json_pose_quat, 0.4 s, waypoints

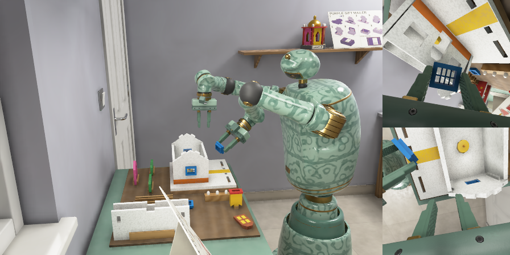R 541 -81 1043, 4 3 -100, 100 1 4, 32. L 467 5 962, 76 24 -60, -49 82 -29, 46. Base. Camera 695 1471 1479, -6 -96 -28, -100 7 -3
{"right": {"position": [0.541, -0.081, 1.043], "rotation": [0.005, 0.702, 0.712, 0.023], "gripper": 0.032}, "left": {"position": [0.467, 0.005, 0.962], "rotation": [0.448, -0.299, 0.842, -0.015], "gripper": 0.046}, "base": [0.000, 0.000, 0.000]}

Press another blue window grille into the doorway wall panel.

{"right": {"position": [0.550, -0.065, 0.969], "rotation": [-0.002, 0.706, 0.708, 0.001]}, "left": {"position": [0.475, -0.040, 0.922], "rotation": [0.521, -0.075, 0.850, -0.015], "gripper": 0.041}}
